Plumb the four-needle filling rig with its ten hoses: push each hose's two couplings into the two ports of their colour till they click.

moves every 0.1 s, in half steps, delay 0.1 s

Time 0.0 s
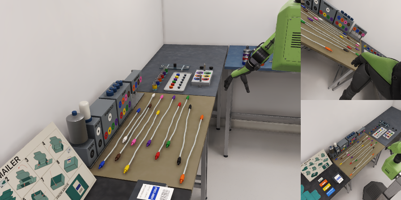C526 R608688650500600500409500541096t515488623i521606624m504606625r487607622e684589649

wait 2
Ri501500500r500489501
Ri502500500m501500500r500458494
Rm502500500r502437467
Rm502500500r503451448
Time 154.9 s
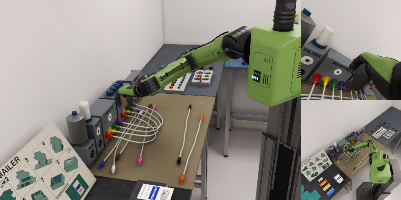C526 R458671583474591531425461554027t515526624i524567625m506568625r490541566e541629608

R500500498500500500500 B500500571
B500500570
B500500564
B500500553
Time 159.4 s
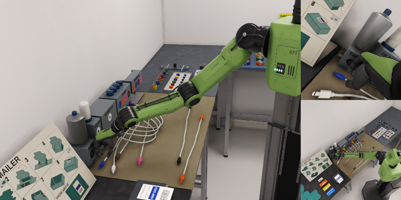C526 R439708541491600498405492530021t515528624i524566625m506562624r490540566e534651563

R484542493t500504500i500496500m500500502
R486530497498498498500t500505500i500495500m500498501r500501500
Rt500505500i500495500m500497501
Rt500505500i500495500m501504501
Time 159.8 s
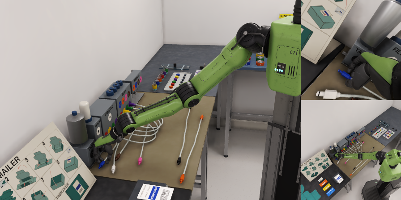C526 R437714539491600495404493528014t515530624i524563626m506556624r490540566e532649559

Rt500505500i500495500
Rt499500500i500494500
Rt500510497i499494498m500497500r500500499
R494508494t501512497i498494498m500496500r500500497
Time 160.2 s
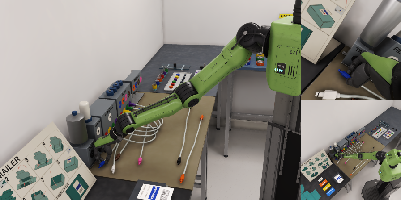C526 R437714539492600495404493528009t515533625i525559626m506554623r490541566e532649558

Rt501513496i498494497
Rt502514496m500497499r500500497
Rt502516496i499493498m500496499r500500497
Rt502517495
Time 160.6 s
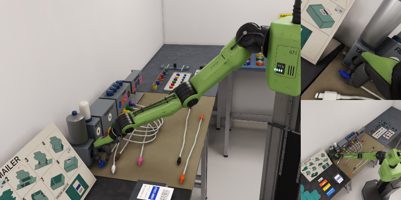C526 R436714539492600495404494528007t514533625i524558625m506552624r490541563e532649558

Rt503517494i499492497m499496498r500501498
Rt503518494i498491497m499495498r500501498
Rt503513496i499494498m500499499r500501500
Rt502503498i499502499m501507501r500499503
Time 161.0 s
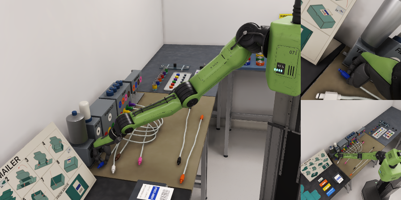C526 R436714539492600495404494528005t513535624i524558626m506551624r490541560e531648557

Rt502494500i500508500m501515502r500499505
Rt501491500i500509500m500516502r500499505
Rt501491500i500507500m500517502
Rt500491501i500503500m500516502
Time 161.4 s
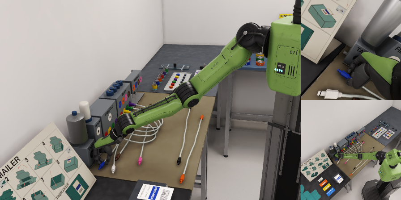C526 R437715538492600495404494528014t515532624i524565626m506557623r490540564e532649558

Rt500491501m500517502
Rt500491502i500499500m500518503
Rt500490502m500519503
Rt500489503m500520503
Rt500489502m501520502
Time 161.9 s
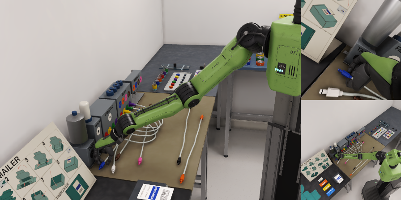C526 R438715538493600495404494528020t515530623i524567625m506562624r490540566e532649558

Rt500489502m501521502
R498492500t500489502m501521501
R512476497502500500500t499489502m501521501
R518456505504502502500t499496500
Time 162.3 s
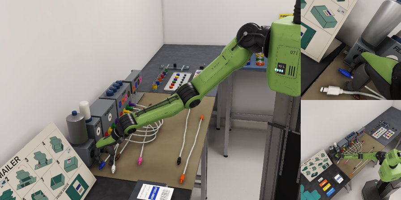C526 R440714538492600495404494529034t515520625i524567625m507572626r490540566e533651559

R519442517506504504500t500505499m500509500
R512446525508504505500t500508499m500502500
R504458526508504505500m499492500
R499474520m499486500
